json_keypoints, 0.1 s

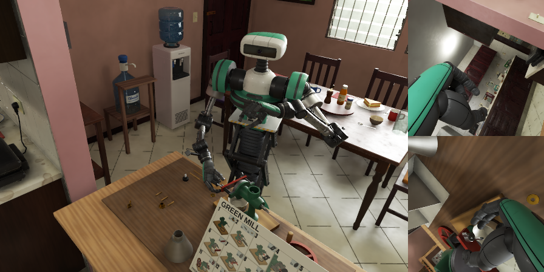R 545 10 142, 38 92 1, 32 -12 -94, 46, tips 15 16 124, 23 77 126, 6 77 126, -10 40 66, -22 39 60. L 540 88 483, 67 -47 -57, -8 72 -69, 13, tips 15 -27 124, 15 -66 126, 7 -43 74, -10 -40 66, -22 -39 59. Base. Camera 1519 349 1026, -78 -35 -52, -43 90 4
{"right": {"points": [499.5, -101.4, 140.2, 534.8, 13.5, 172.4, 555.6, 5.7, 110.7], "thumb": [14.7, 16.3, 124.3], "index": [23.4, 76.9, 125.5], "middle": [6.0, 77.0, 125.5], "ring": [-9.9, 40.0, 66.0], "little": [-21.6, 39.1, 59.6]}, "left": {"points": [459.2, 144.6, 552.1, 538.3, 99.7, 472.2, 540.8, 76.1, 494.6], "thumb": [15.0, -27.2, 124.5], "index": [15.1, -66.3, 125.7], "middle": [6.5, -43.4, 73.8], "ring": [-10.3, -40.0, 65.9], "little": [-21.5, -39.2, 59.4]}, "base": [0.0, 0.0, 0.000]}

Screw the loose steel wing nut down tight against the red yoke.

{"right": {"points": [499.3, -101.3, 140.0, 534.6, 13.6, 172.5, 555.5, 5.8, 110.3], "thumb": [14.8, 15.6, 124.2], "index": [23.6, 76.6, 125.7], "middle": [5.9, 77.1, 125.5], "ring": [-9.9, 40.0, 66.2], "little": [-21.0, 39.1, 59.1]}, "left": {"points": [459.2, 144.6, 552.1, 538.3, 99.6, 472.2, 540.8, 76.1, 494.6], "thumb": [14.6, -27.2, 124.5], "index": [14.8, -66.6, 125.6], "middle": [6.5, -43.5, 74.0], "ring": [-10.0, -40.2, 65.7], "little": [-21.4, -39.4, 59.4]}, "base": [-0.1, -0.2, 0.000]}
